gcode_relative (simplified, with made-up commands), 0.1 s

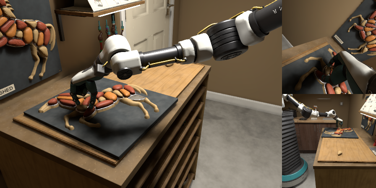R 435 -686 74, 8 -7 -99, 73 -67 11, 20, tips 19 20 126, 15 67 125, 6 43 74, -10 40 66, -22 39 60. Base. Camera 611 0 471, -44 -76 -47, -86 51 -1

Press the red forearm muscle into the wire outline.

G91 G1 X-2.2 Y4.2 Z-2.1 A1.1 B1.4 C-0.1 S15.5
M100 (thumb) -2.2 2.9 -0.4
